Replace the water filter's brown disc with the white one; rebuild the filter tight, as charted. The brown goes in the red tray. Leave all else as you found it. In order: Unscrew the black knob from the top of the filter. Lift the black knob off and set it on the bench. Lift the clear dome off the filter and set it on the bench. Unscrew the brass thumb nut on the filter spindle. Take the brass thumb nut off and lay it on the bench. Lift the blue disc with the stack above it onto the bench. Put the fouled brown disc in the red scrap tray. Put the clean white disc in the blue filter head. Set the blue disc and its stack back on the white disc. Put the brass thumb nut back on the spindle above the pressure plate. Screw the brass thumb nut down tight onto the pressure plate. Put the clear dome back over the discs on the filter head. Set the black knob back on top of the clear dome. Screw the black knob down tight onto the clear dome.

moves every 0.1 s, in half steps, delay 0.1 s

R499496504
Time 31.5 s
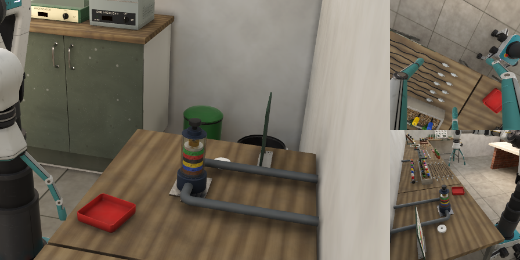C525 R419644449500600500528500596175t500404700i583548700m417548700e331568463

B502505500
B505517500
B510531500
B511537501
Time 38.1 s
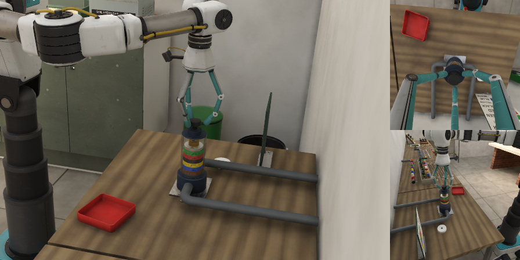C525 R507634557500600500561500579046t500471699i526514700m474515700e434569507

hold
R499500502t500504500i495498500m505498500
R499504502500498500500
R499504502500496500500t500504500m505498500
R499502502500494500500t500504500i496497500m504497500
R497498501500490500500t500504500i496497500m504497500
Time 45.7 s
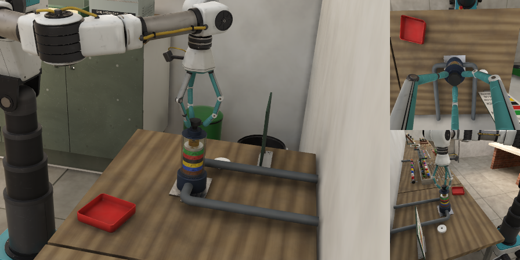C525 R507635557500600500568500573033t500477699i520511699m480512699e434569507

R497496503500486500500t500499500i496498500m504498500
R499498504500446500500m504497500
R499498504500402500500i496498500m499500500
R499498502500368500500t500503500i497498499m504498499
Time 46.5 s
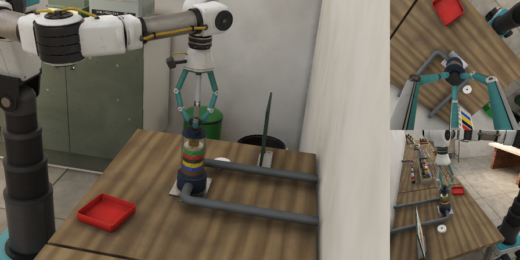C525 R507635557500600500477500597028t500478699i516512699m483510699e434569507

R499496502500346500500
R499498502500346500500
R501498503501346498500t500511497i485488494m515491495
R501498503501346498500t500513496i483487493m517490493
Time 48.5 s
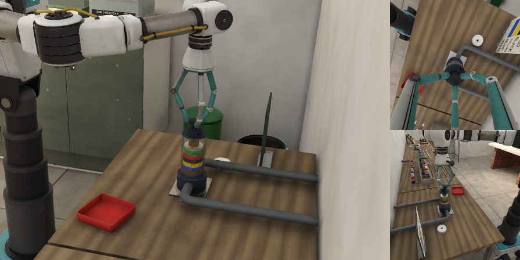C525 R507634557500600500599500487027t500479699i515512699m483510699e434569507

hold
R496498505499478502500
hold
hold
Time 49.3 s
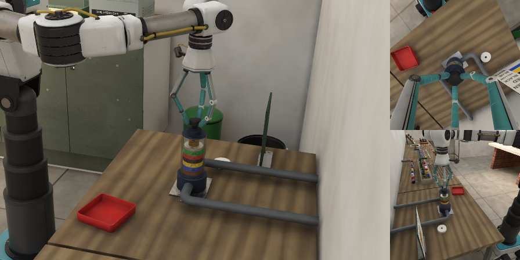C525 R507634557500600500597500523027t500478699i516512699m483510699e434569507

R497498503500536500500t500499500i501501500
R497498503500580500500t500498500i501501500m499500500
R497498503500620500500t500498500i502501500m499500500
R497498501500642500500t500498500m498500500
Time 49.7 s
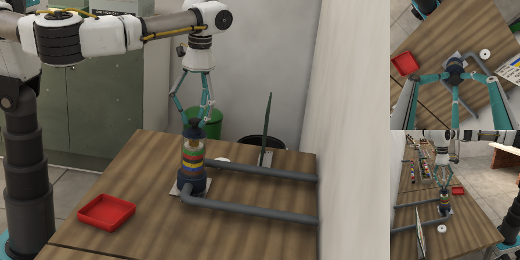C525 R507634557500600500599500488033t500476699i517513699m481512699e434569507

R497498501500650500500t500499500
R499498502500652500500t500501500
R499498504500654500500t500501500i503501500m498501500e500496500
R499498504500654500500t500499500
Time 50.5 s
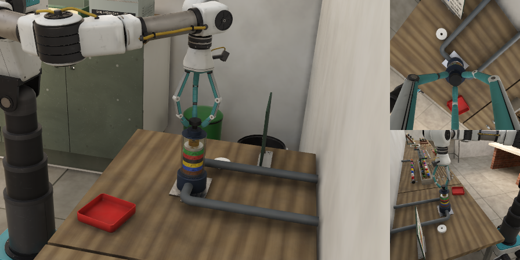C525 R507634557500600500473500404039t500474700i522514699m478513700e434569507

R499498504500654500500i501500500
R497498503500654500500i501500500
R497498503500654500500
R497498501500654500500
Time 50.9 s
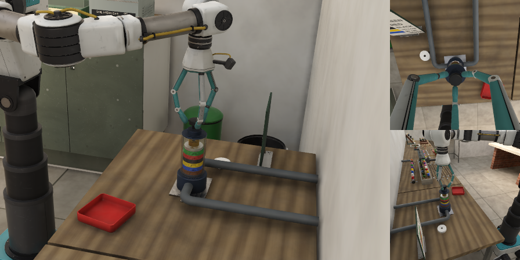C525 R507634557500600501414500449039t500474700i523513699m478513700e434569506

R499498504499654502500
R499498504499654502500
R499498504499652502500e503494503
R499498502498652499500
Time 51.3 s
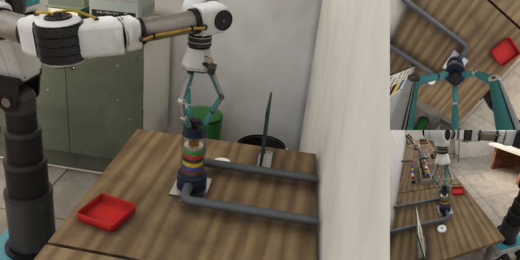C525 R507634557500600501410500543039t500474700i523513699m478513700e434569507

R497496501498654499500
R499496504500654500500
R499496504500654500500
R499498504500654500500
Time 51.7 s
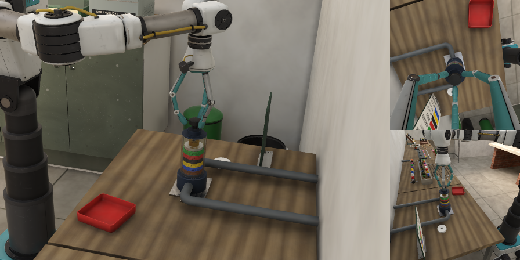C525 R507634557500600500475500597039t500474700i523513699m478513700e434569507

R499498504500654500500
R497498503500654500500
R497498501500628500500
R497498501500582500500
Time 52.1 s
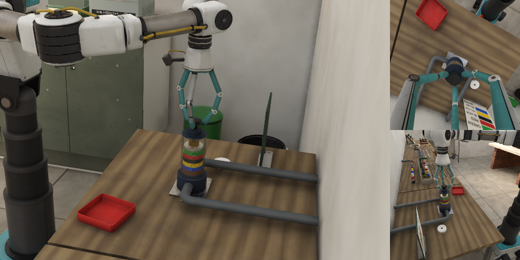C525 R507634557500600500548500587039t500474700i523513699m478513700e434569507

hold
hold
hold
hold
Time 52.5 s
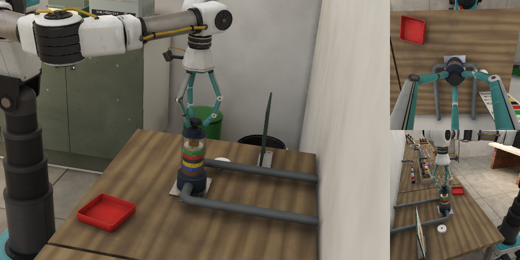C525 R507634557500600500569500572039t500474700i523513699m478513700e434569507

R499496504500498500500t500503500i498499500m502498500
R499496504500494500500t500505500i496497500m504497500
Rt500505500m504497500
R499496502500484500500t500505500i496497500m504498500
R499498502500446500500t500500499i496498500m501500500
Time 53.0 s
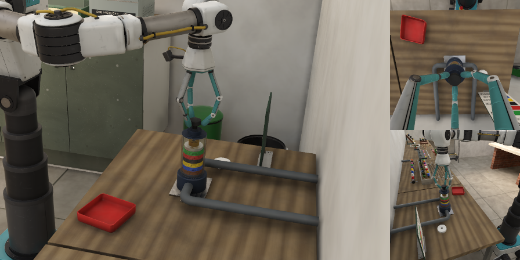C525 R507634557500600500566500575031t500478700i519511699m481511700e434569507

R499498504500402500500i496498500
R499498504500368500500t500506498i495497498m506497498
R499498504498354499500t500513497i490492496m513493496
R499498502498348499500t500516497i488490495m516491495
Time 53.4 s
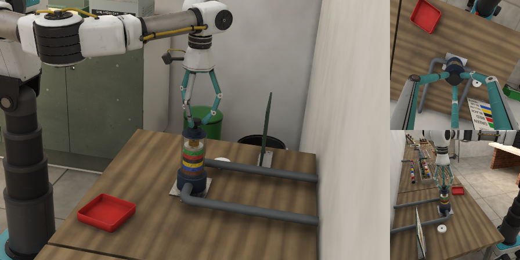C525 R507634557500600500520500598029t500478699i517511700m482511699e434569507

R499496502500346500500t500514496i488489495m514491495
R499496504500346500500i487489495
R499498504500346500500i487488494m513490495
R499498504501346498500t500514496m514490495
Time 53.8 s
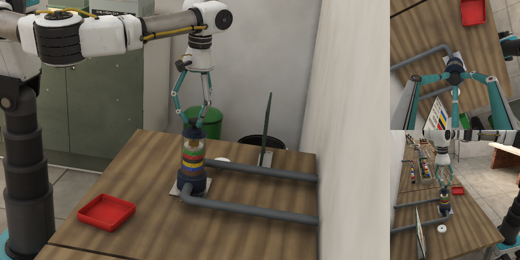C525 R507634557500600500430500572028t500479699i517511699m483511699e434569507

R499498504500346500500t500515496i485487494m515489494
R499496504500346500500t500516495i484486493m516488493e500496500
R501496504500346500500t500517495i482484492m518486493
R501496504500346500500t500518495i481484492
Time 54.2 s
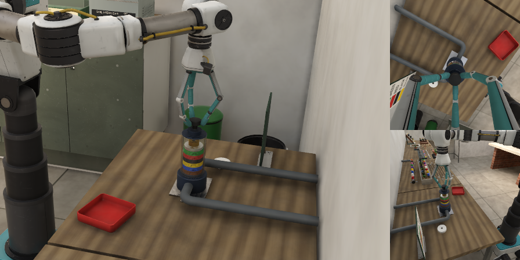C525 R507634557500600500400500493027t500480699i517511699m483511699e434569507

R499496504501346498500
R499498504500346500500m518486492
R499498504500346500500
R499498504500346500500i482483492m519485492
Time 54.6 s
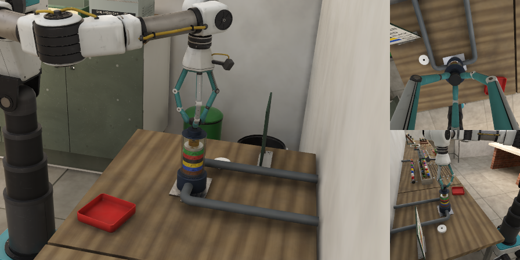C525 R507634556500600500433500426027t500480699i517511699m483511699e434569507

R501496504500346500500
R499496504500346500500
R498498506500346500500
R498498506500346500500
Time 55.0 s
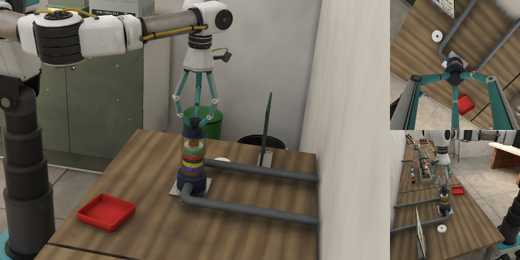C525 R507634556500600500514500401027t500480699i517511699m483511699e434569507

R498498506500346500500
R498498506500346500500i483482491
R498498506500346500500
R498496506500346500500
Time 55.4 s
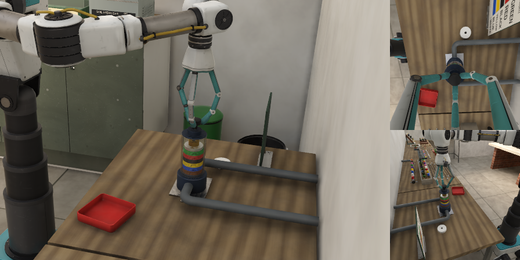C525 R507634557500600500590500456027t500479699i516511699m483510699e434569507

R498496506500354500500
R499498504500394500500
hold
R497498503500478500500
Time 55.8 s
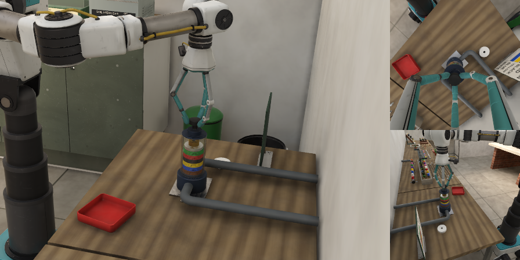C525 R507634557500600500598500518027t500479699i516510699m483510699e434569507

hold
Ri484482492m518486492
hold
R497498503500502500500t500509498i492491497m509493497
R497498503500506500500t500499500i499500500m500500501
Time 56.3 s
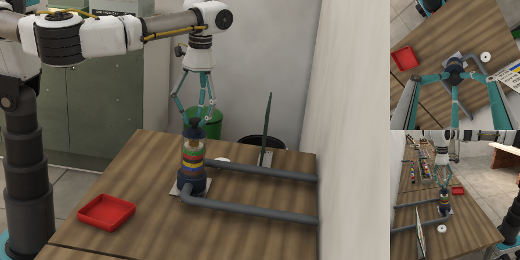C525 R507634557500600500597500523027t500479700i517510699m483510699e434569507

R497498503500534500500i501500500m499500500
R497498503500580500500t500498500i501501500m499500500e497494497
R497498503500620500500i502501499m498500499
R497496501500642500500t500497500i502501500
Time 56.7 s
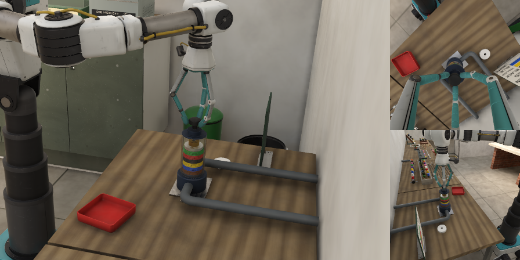C525 R507634557500600500599500488032t500477700i519511699m480512700e434569507

R499496502500650500500t500497500i503502500m497501500
R499496502500652500500i502501500m498501500
R499498504500654500500
R499498504500654500500i501500500
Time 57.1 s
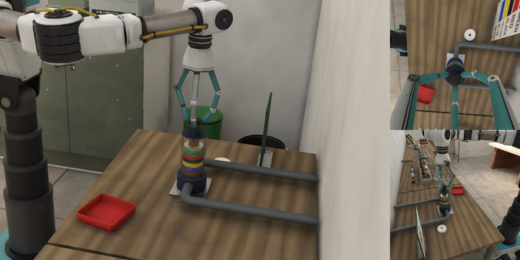C525 R507634557500600500556500417038t500474700i521513699m478513699e434569507

R497498503500654500500
R497496501500654500500i502500501
R497498501500654500500
R499498502500654500500
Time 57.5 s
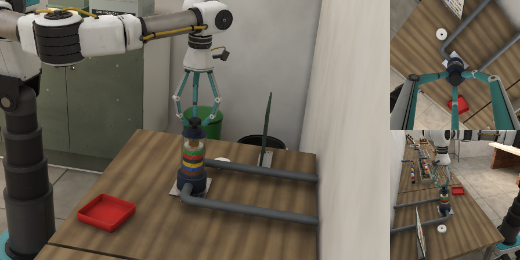C525 R507634557500600501483501401039t500474700i522513699m478513699e434569507

R499498504500654500500
R499498504500654500500
R497498503499654502500
R497498501499654502500
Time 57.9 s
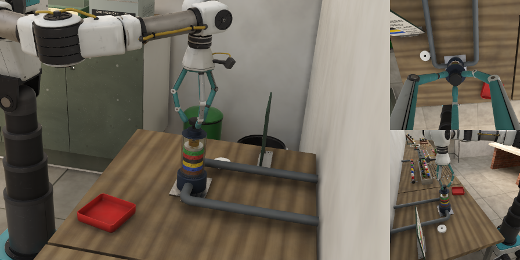C525 R507634557500600501414501449039t500474700i523513700m478513699e434569506

R499498502499654502500e498492499
R499498504498654499500
R499496504498654499500
R499496504500652500500
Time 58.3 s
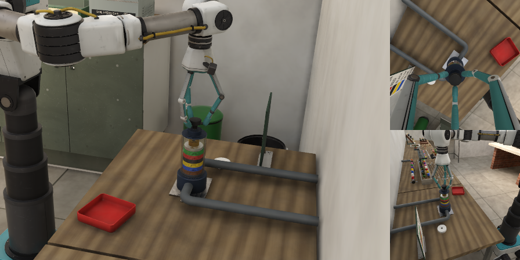C525 R507634557500600500410500544039t500474700i523513700m478513699e434568507

R499496502500652500500
R499498502500654500500
R497498503500654500500
R497498503500654500500
